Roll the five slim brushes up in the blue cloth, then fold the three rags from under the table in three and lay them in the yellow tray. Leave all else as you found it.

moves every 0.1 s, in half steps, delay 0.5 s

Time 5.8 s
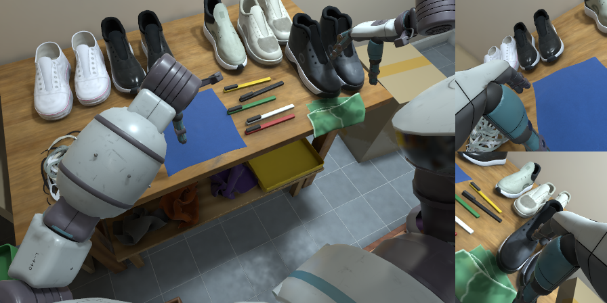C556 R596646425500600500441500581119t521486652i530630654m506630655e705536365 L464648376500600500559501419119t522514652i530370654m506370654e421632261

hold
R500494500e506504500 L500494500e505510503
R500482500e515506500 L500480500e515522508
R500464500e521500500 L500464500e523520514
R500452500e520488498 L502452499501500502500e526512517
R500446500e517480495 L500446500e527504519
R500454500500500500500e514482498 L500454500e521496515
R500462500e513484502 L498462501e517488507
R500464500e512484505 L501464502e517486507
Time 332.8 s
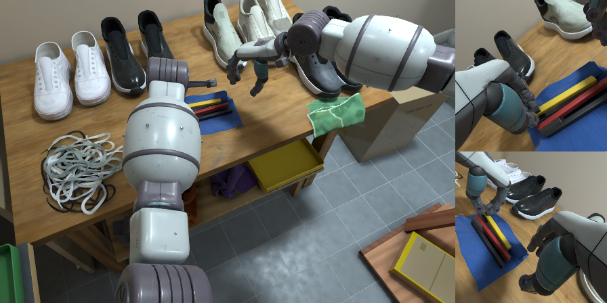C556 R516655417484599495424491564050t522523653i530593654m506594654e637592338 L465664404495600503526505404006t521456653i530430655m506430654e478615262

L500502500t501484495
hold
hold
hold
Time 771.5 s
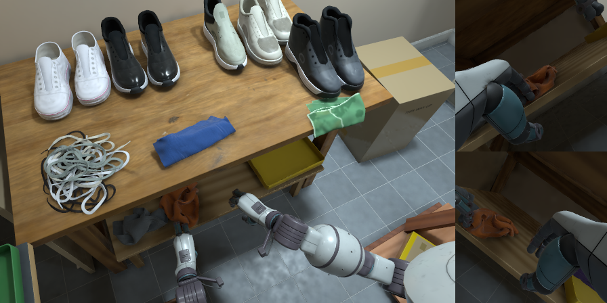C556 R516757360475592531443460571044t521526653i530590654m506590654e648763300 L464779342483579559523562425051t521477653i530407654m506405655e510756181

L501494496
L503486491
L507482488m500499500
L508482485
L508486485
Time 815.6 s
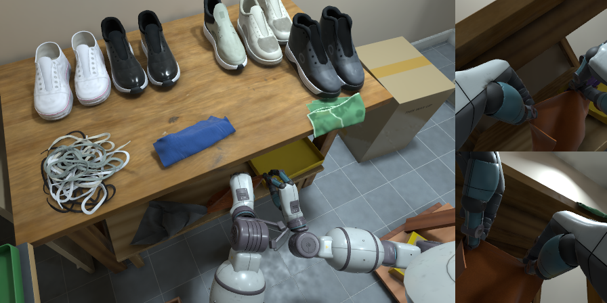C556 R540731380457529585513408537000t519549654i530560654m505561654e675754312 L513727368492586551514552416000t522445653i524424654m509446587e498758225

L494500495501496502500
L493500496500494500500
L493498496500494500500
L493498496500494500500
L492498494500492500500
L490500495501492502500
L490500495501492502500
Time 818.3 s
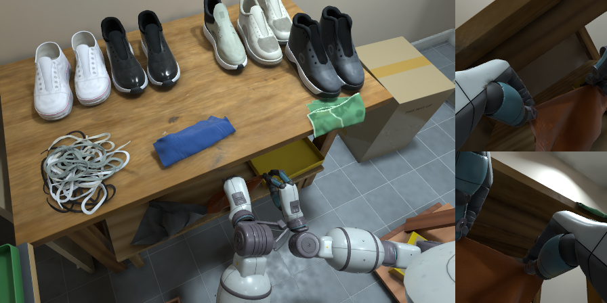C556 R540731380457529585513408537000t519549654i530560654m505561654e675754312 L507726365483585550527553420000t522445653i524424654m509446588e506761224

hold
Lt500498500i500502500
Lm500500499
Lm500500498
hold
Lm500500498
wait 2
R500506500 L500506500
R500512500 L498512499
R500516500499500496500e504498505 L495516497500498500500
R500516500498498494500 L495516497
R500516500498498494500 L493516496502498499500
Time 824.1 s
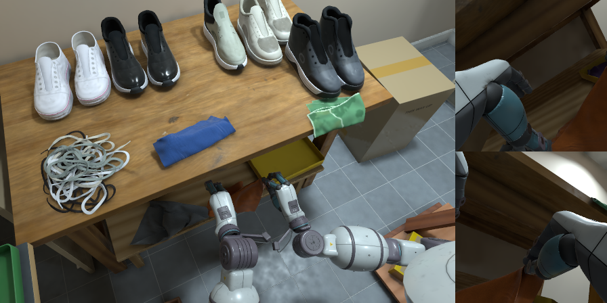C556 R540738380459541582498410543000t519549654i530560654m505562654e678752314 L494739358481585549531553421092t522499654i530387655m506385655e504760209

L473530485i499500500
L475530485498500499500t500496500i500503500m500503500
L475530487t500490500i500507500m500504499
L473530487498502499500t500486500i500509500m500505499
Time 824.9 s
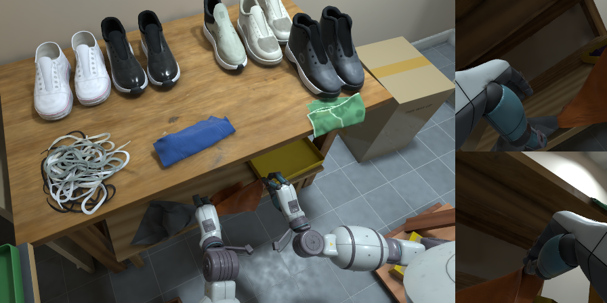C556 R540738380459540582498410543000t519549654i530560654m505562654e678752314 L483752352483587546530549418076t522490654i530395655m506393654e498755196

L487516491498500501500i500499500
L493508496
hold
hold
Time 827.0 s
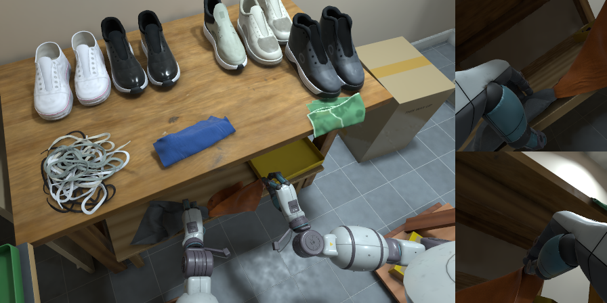C556 R540738380459540582498410543000t519549654i530560654m505562654e678752314 L472775359488589544523546414080t522492653i530392655m506391654e487750198

L500504500
hold
hold
R506496500497500497500
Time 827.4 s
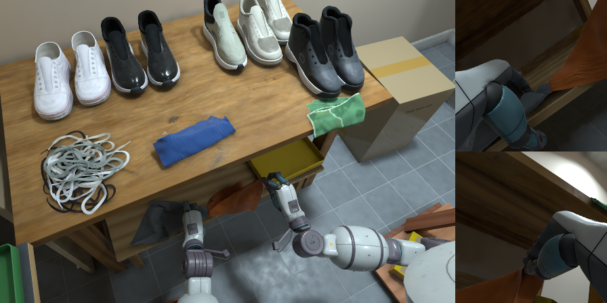C556 R540738380459540582498410543000t519549654i530560654m505562654e678752314 L472779359489589544523546414080t522492653i530392655m506391654e488750197

R511492503492502494500 L500502500
R518490503487502491500 Lm500501500
R521488502484504490500e511490509
R523486501484504488500e510490514
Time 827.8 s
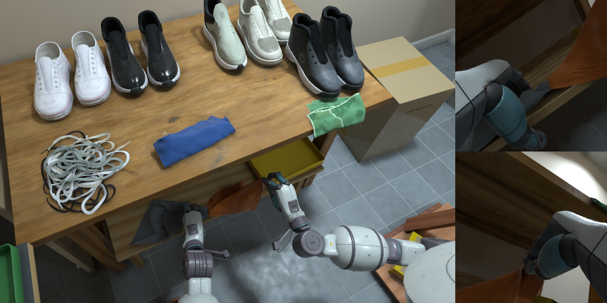C556 R540738380459540582498410543000t519549654i530560654m505562654e678752314 L472779359489589544523546414080t522492653i530392655m506391654e488750197

R522486504483504486500e506492513
R522488504483504486500e503494511
R522486504484504488500e502492514 Li501500499
R521486502482504489500e500492515
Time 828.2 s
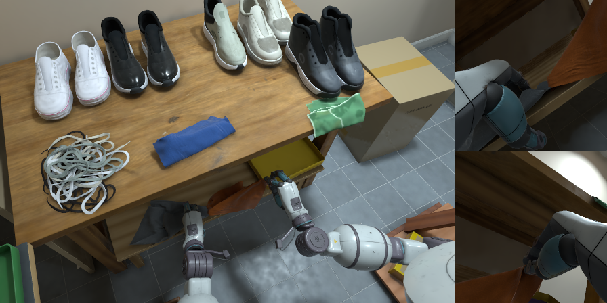C556 R544736380463549579494414551000t519549654i530560654m505562654e680751315 L472779359488589545523546414080t522492653i530392655m506391654e488750197

R522486504481504487500
R522486504483504486500
R523488501483504486500
R523486501483504486500 Li499501501
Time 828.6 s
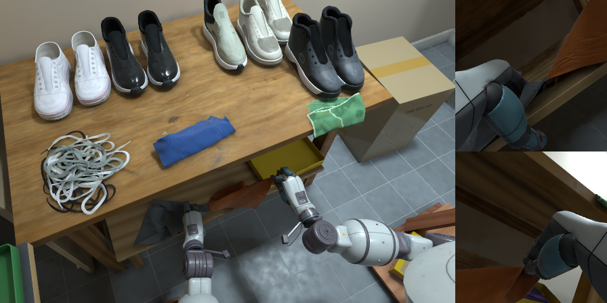C556 R549734381470562573488422561000t519549654i530560654m505562654e682749318 L472779359488589545523546414080t522492653i530392655m506391654e488751197

R522486504484504488500 Lm499501501
R516488504487504491500e492490521
R511492503489502493500e493492517
Re496496507
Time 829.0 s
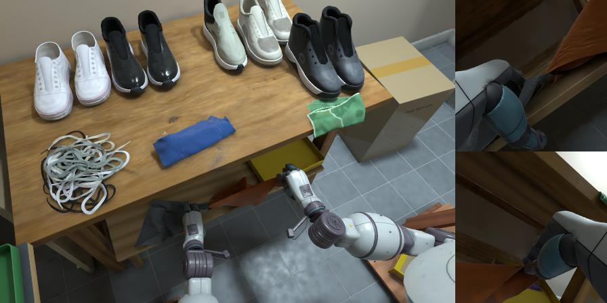C556 R554732381478573565483432571000t519549654i530560654m505562654e681748321 L472779359488589545523546414080t522492653i531391654m506391654e488751197

hold
hold
R502500499 Li500502500m500501499
hold
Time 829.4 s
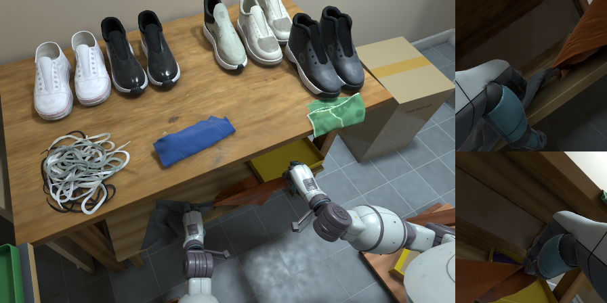C556 R557730381483580558480440577000t519549654i530560654m505562654e680746324 L472779359489589545523546414080t522492653i530391655m506392655e488750197

hold
hold
hold
Lm499500500
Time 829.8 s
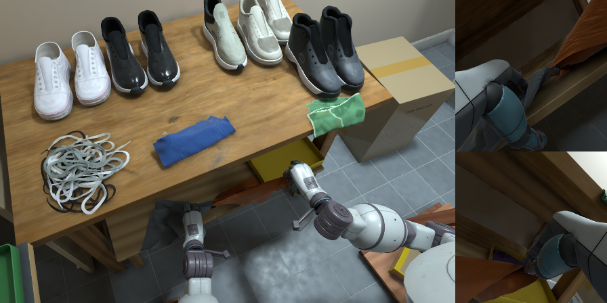C556 R558730381484581557480441578000t519549654i530560654m505562654e679746325 L472779359488589545523546414080t522492653i530391655m506392655e488750197

Li499501500
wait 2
Li500501500
Lm500499501
hold
L498504501
L498506501
R502498501 L500506500
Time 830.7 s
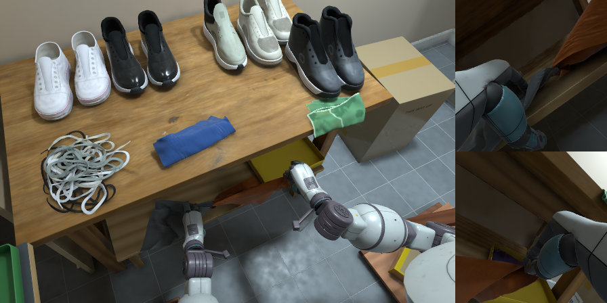C556 R558730381484581557480441578000t519549654i530560654m505562654e680746324 L472779359489589545523546414080t522492653i529392655m506392655e488750197

R505496503
R507496502 Lm499500500
R506496500
R506496500
R507496502 Li501502500
R509496502
R508496500
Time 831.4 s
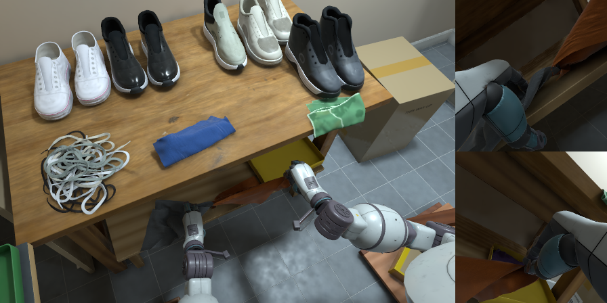C556 R558729381484581557480441578000t519549654i530560654m505562654e680746325 L472779359488589545522546414080t522492653i530391655m506391655e489750197

hold
R502500501
hold
hold
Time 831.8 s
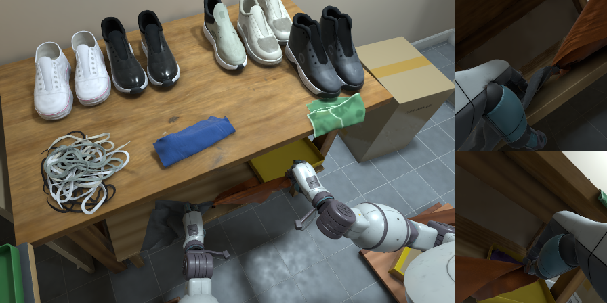C556 R560729381484581557480441578000t519549654i530560654m505562654e681745325 L472779359488589545522546414080t522492653i530391654m506391654e489751197

R504498501
R509498503 Li499502500
R512498505
R514498506 Li499503501
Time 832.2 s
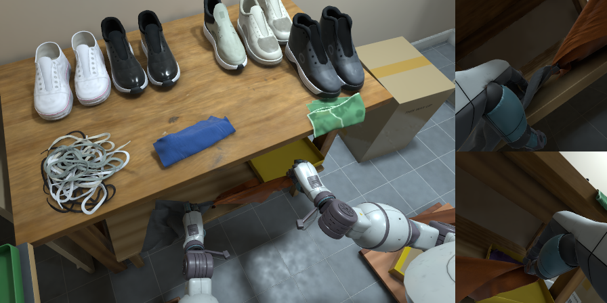C556 R560728381484581557480441578000t519549654i530560654m505562655e682745325 L472779359488589545522546414080t522492653i530391654m506391654e489750197

R514496506 Lm498501500
R514496506
R515494508e513490509
R515494508e515488508
R515496508e514490506 Li500503500
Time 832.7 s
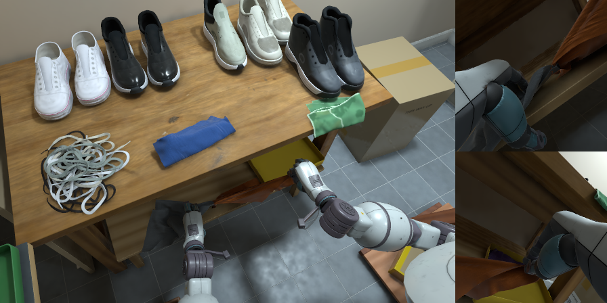C556 R562728382484581557480441578000t519549654i530560654m505562655e684744325 L472779359488589545522546414080t522492653i530391654m506391654e489750197

R514498506e513492502
R509498503e506496500
Re502498499 Lm500500501
hold
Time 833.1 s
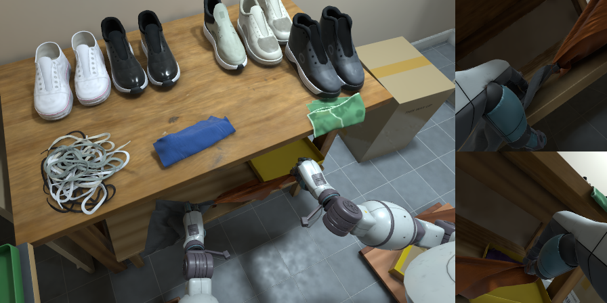C556 R564727383484581557480441578000t519549654i530560654m505562655e686743325 L472779359489589545522547414080t522492653i530391655m506392654e488750197

Li500502499
hold
hold
hold
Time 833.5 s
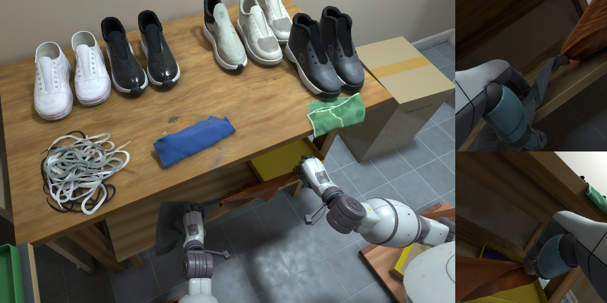C556 R567726384484581557480441578000t519549654i530560654m505562655e689741326 L472779359488589545522547414080t522492653i530392655m505392654e488751197

hold
hold
Li499502501
Lm499499500
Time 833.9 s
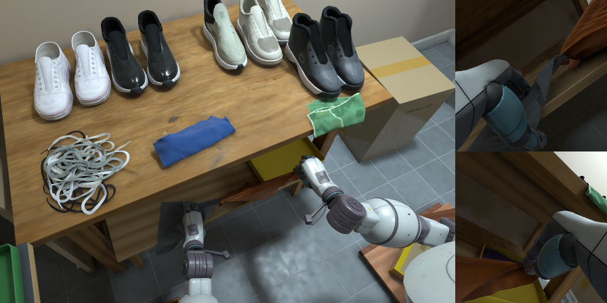C556 R567726384484581557480441578000t519549654i530560654m505562655e689741326 L472779359488589545522547414080t522492653i530392654m506392655e488751197

hold
Li500502500
hold
hold
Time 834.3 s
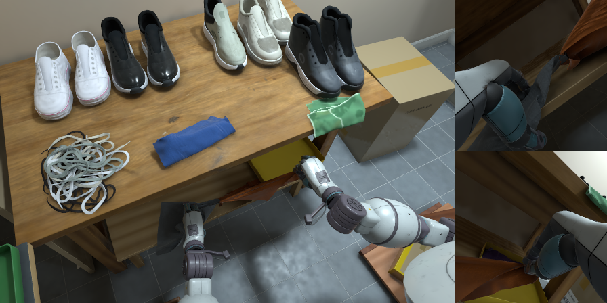C556 R567726384484581557480441578000t519549654i530560654m505562655e689741326 L472779359488588545522547414080t522492653i530392654m506392655e489751197

hold
L497500503489500497500
L497494503477500494500
L497492503473500493500
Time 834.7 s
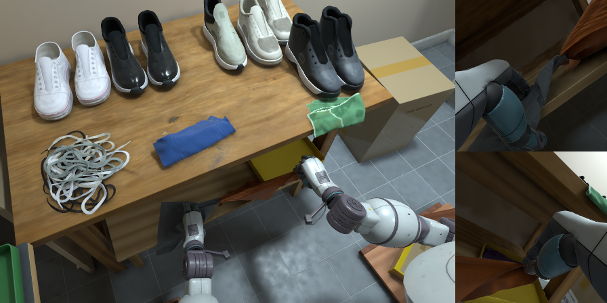C556 R567726384484581557480441578000t519549654i530560654m505562655e689741326 L472779359488589545522547414080t522492653i530392655m506391654e489751197

L497492503472500492500
L497492503474498491500
L497492505474498491500i500502500
L497492505472500492500
L495494506472500492500
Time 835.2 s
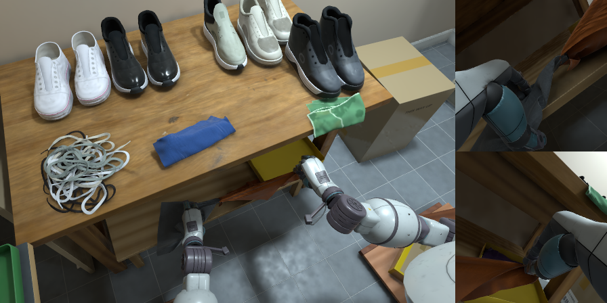C556 R567726384484581557480441578000t519549654i530560654m505562655e689741326 L472778359490592537523538410080t522492653i530392655m506391654e485749200

L495494506473498493500
L495494506473498493500i500501500
L496494507472500492500
L496494507474500491500
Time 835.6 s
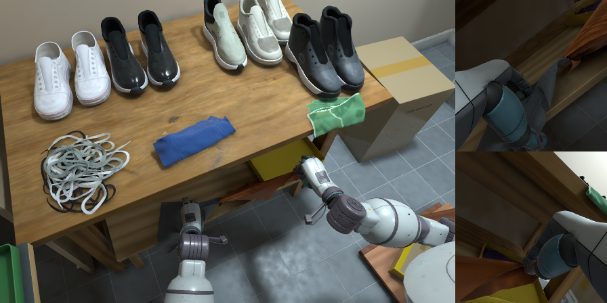C556 R567726384484581557480441578000t519549654i530560654m505562655e689741326 L472776359495598521524521405080t522492653i530392655m506391654e477745208

L497498503484498494500
hold
Li500500501
hold
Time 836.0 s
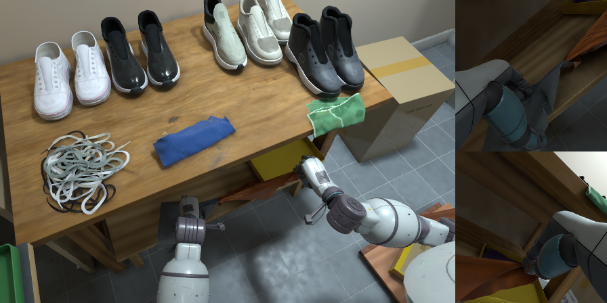C556 R567726384484581557480441578000t519549654i530560654m505562655e689742326 L471773360499600501525501403079t522492653i530393655m506392654e471741221

hold
hold
Li500499499
hold
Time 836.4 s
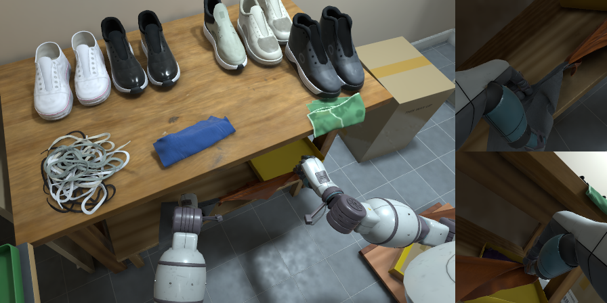C556 R567726384484581557480441578000t519549654i530560654m505562655e689741326 L471772360501600494525494403079t522492653i530393655m506392654e470740225

L499504502494500500500t500496500m500502500
L497502509484500496500t500494500i500503500m500505500
L494498514475498493500t500494500i500506500
L494496514472498492500t500494500i500506500m500505500
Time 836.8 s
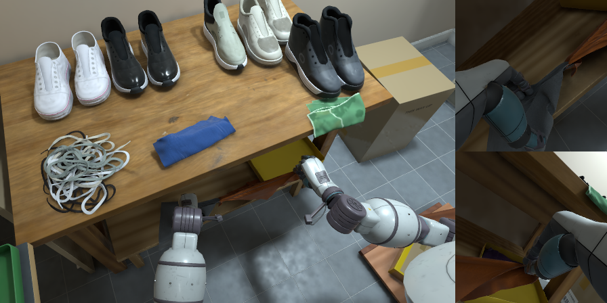C556 R567726384484581557480441578000t519549654i530560654m505562655e689741326 L471772360502600494525494403079t522492653i530393655m506392654e470740225

L495498512475498493500i500506500m499505500
L497500509482500495500t500496500i499506500m499504500
L498502509487500498500t500496500i499505500m500504500
L498502509491498498500t500496500i499505500m500504500
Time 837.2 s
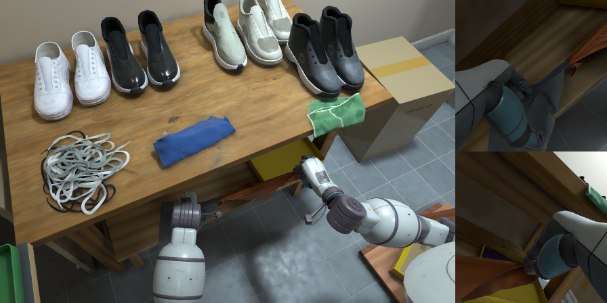C556 R567726384484581557480441578000t519549654i530560654m505562655e689741326 L471772361503599488524488404073t522488653i530394654m506395654e470739228

L498504507493498498500t499496500i500504500m500504500
L498504507494500500500t499496500i500504500m500504500
L498504507494500500500i500504500m500504500
L498504507t500497501i499503501m500504501
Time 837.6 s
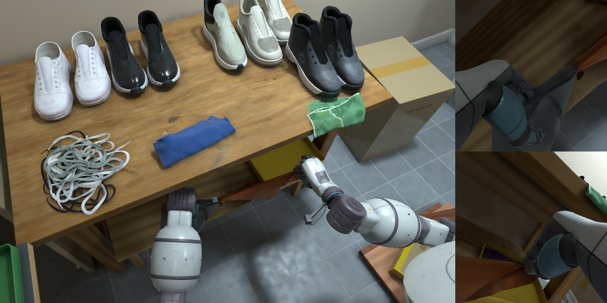C556 R567726384484581557480441578000t519549654i530560654m505562655e689741326 L470771363507596473524472407059t522482653i530403654m506402654e469735242

L497504505500500500500t500496501i499503501m500504501
L499506504504500501500t500496500i500504500m500504500
L499506502509500503500t500494500i500505500m500505500
L500508500516500506500t500494499i500505500m500505500
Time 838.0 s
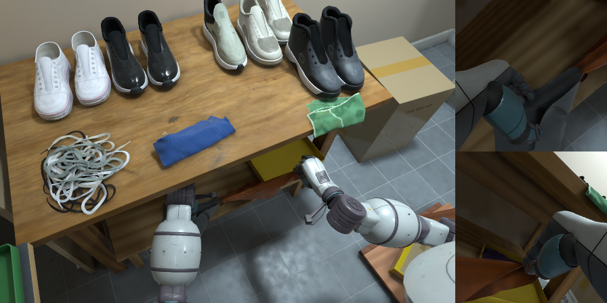C556 R567726384484581557480441578000t519549654i530560654m505562655e689741326 L470771364508595469524468408049t521478653i530410654m506407654e469735246

L500508500521500506500t500495500m500504501
L499510498525498507500t500495500i500504500m500504500
L499510498525498507500t500496500i500504500m500504500
L500508500521500506500t500495500m500505500
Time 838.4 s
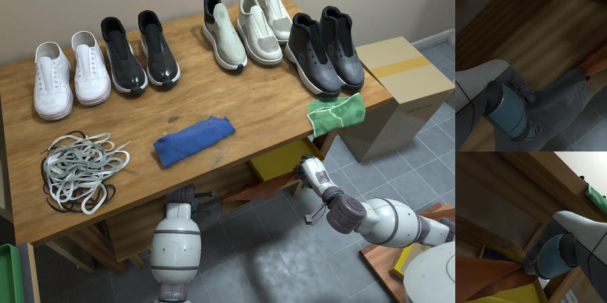C556 R567726384484581557479441578000t519549654i530560654m505562655e689741326 L470771365508595471524470408040t521474654i530415654m506412654e469735246

L501508502514500504500t500495500i500503501
L499506504507500502500t500495500i500503501m500504501
L499506504t500495500i500502501m500504501
L500506506t500495500i500504500m500505500
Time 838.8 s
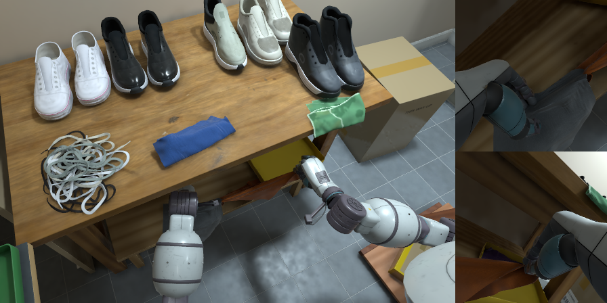C556 R567726384484581557479441578000t519549654i530560654m505562655e689741326 L469773366504599486525486404027t521467653i530422654m506419654e470738238

L500506506t500495500i500504500m500505500
L498506507t500495500i500503501m500505500
Lt500495500i500503501m500505500
L499506504t500494500i500503501m500505500
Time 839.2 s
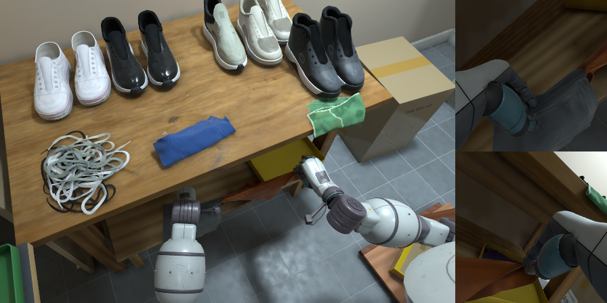C556 R567726384484581557479441578000t519549654i530560654m505562655e689741326 L469773367501600495525495403015t522462653i530428654m506425654e471740232

L499506504t500493499i500504500m500505500
Lt500492499i500504499m500505500
Lt500497499m500505500
Lt501489497i499505498m500501499
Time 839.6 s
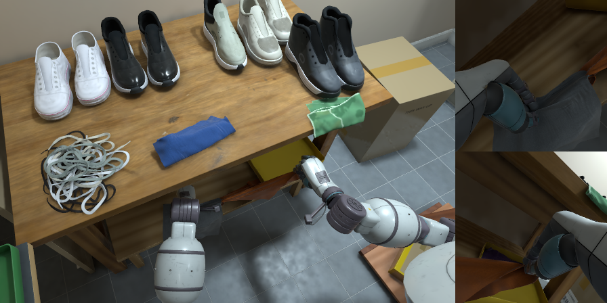C556 R567726384484581557480441578000t519549654i530560654m505562655e689741326 L469773368501600495525495403003t522457654i530434654m506431654e471740233

Lt502481494i499511496m500503498
Lt503473491i498516494m500505497
Lm500505497
hold
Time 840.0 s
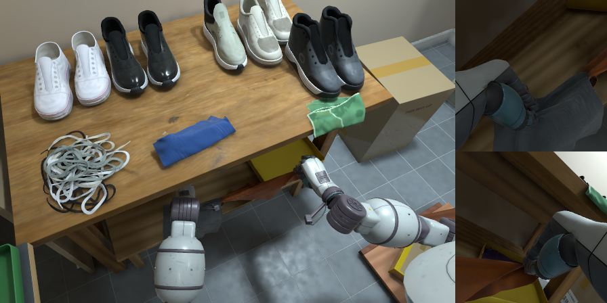C556 R567726384484581557479441578000t519549654i530560654m505562655e689741326 L468773369501600495525495403000t521455655i531437655m506438655e471740234

Li501516493m501504498
Lt505479492i501514494
hold
hold
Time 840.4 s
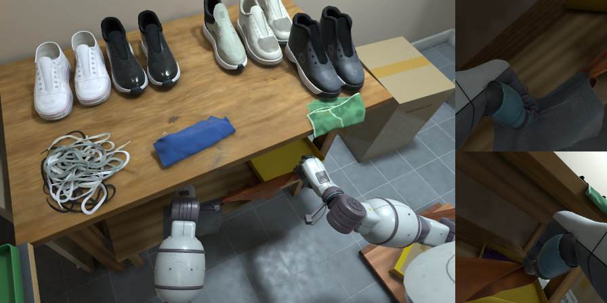C556 R567726384484581557480441578000t519549654i530560654m505562655e689741326 L469773369501600495525495403000t520452654i529437655m506439654e471740234

hold
hold
hold
hold
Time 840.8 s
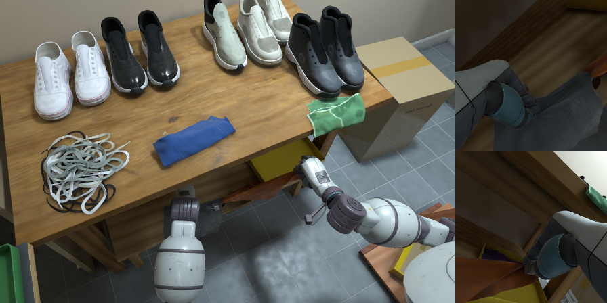C556 R567726384484581557479441578000t519549654i530560654m505562655e689741326 L468773369501600495525495403000t519448653i531440654m506439653e471740234

hold
hold
hold
L500506500
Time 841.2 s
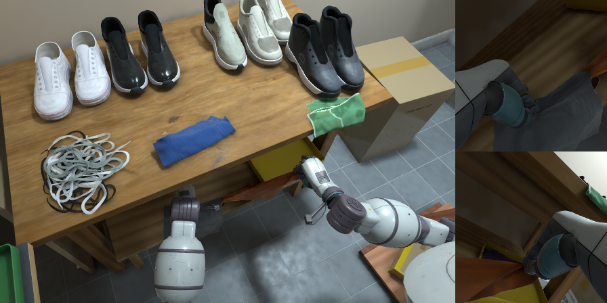C556 R567726384484581557479441578000t519549654i530560654m505562655e689741326 L469773369501600495525495403000t519448653i531440654m507439653e471740234

L500508500
hold
L500510500500500500500
hold
hold
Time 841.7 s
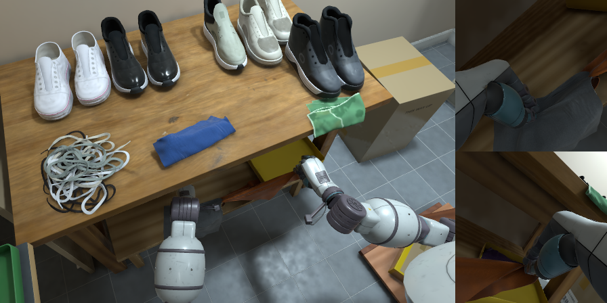C556 R567726384484581557479441578000t519549654i530560654m505562655e689741326 L469773369501600495525495403000t519448653i531440654m507439653e471740234

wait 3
R503500503502504499500
R507500504502506499500
R508500506502506499500
R511500507504506501500
R511500507504508501500
R513500509504510501500 L499510498
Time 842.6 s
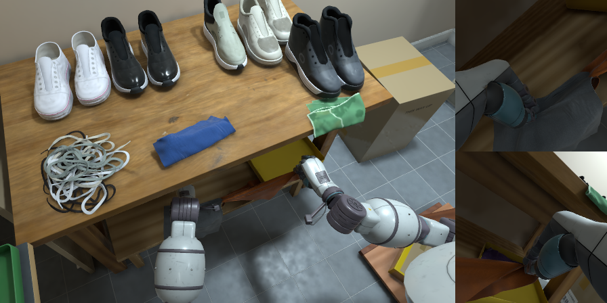C556 R567726384484581557480441578000t519549654i530560654m505562655e689741326 L469773369501600495525495403000t519449653i531440654m507439653e472740234

R513498509504510501500
R513498509504510501500
R513498509504508499500e498498501
R513498509504508499500e501496502
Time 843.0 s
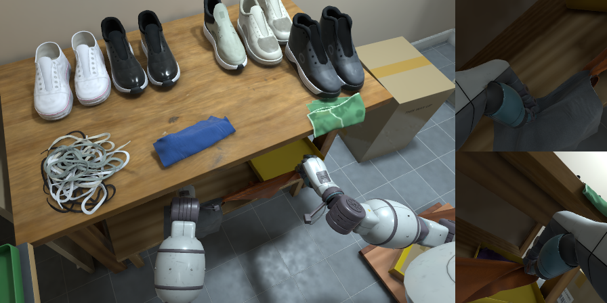C556 R569726385487579560483439577000t519549654i530560654m505562655e688743324 L469773369501600495525495403000t519449653i531440654m507439653e472740234

hold
hold
hold
hold
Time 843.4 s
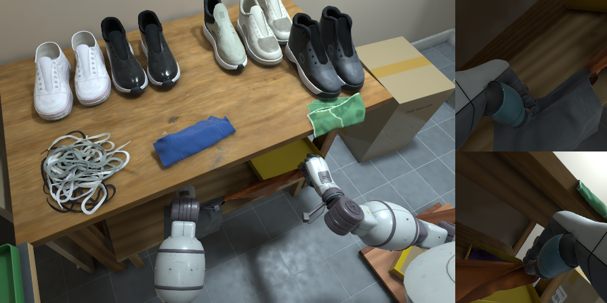C556 R571726387490578562489437577000t519549654i530560654m505562655e688744323 L469773369501600495525495403000t519449653i531440654m507439653e472740234

hold
hold
hold
hold
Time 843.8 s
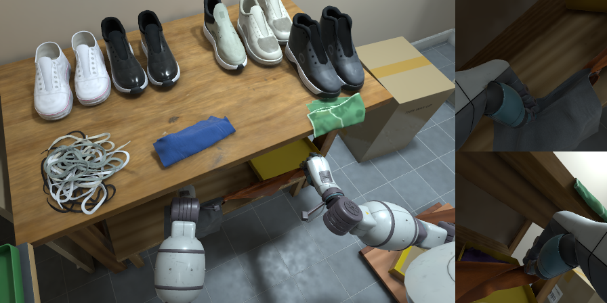C556 R573726388492577564491436576000t519549654i530560654m505562655e688743323 L469773369502600495525495403000t519449653i531440654m507439653e472740234

hold
hold
hold
hold
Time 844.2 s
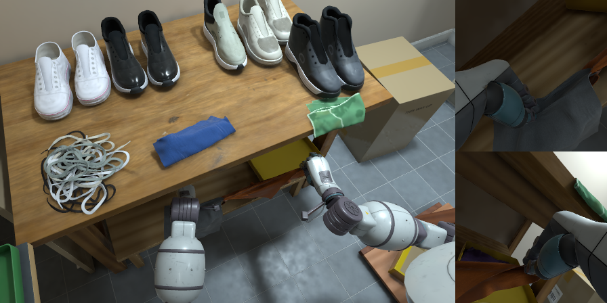C556 R573726388492577564491436576000t519549654i530560654m505562655e688743323 L469773369502600495525495403000t519449653i531440654m507439653e472740234

hold
hold
hold
hold
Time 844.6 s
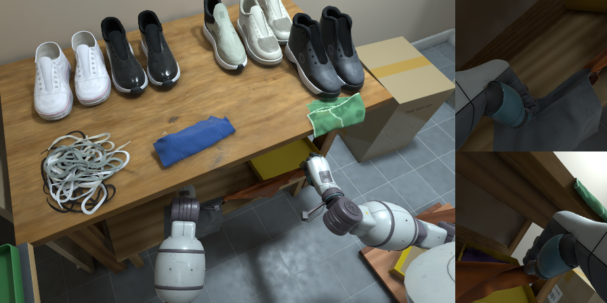C556 R573726388492577564491436576000t519549654i530560654m505562655e688743323 L469773369502600495525495403000t519449653i531440654m507439653e472740234

hold
hold
hold
Rt504522493i499489496m501494497
Rt505529488i499484493m501492495
